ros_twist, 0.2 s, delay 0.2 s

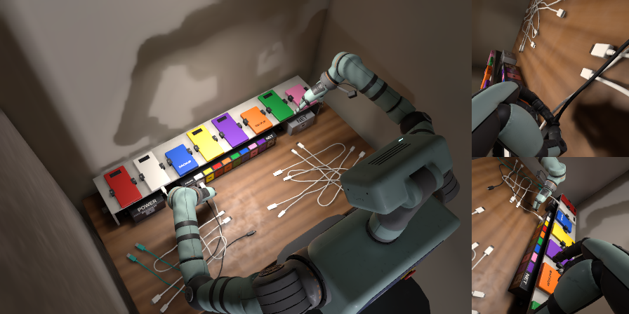R 498 -267 1046, 8 -2 -100, 25 97 0, 61, tips 13 -11 103, 13 89 104, 5 37 62. L 496 163 831, 30 -1 -95, 2 100 -1, 2, tips 14 -28 90, 15 -48 91, 6 -38 53. Base. Camera -61 446 2074, 44 -32 -84, -56 -83 2

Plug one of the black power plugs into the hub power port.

right_twist: {linear: {x: 0.000, y: 0.000, z: 0.000}, angular: {x: 0.00, y: 0.00, z: 0.00}}
right_gripper: {position: 0.060}
right_thumb: {thumb_x: 0.000, thumb_y: 0.000, thumb_z: 0.000}
right_index: {index_x: 0.000, index_y: 0.000, index_z: 0.000}
right_middle: {middle_x: 0.000, middle_y: 0.000, middle_z: 0.000}
left_twist: {linear: {x: 0.000, y: -0.004, z: -0.002}, angular: {x: 0.00, y: 0.00, z: 0.00}}
left_gripper: {position: 0.000}
left_thumb: {thumb_x: -0.005, thumb_y: 0.038, thumb_z: 0.026}
left_index: {index_x: -0.007, index_y: -0.030, index_z: 0.025}
left_middle: {middle_x: 0.000, middle_y: -0.005, middle_z: -0.005}
cmd_vel: {linear: {x: 0.000, y: 0.000}, angular: {z: 0.00}}
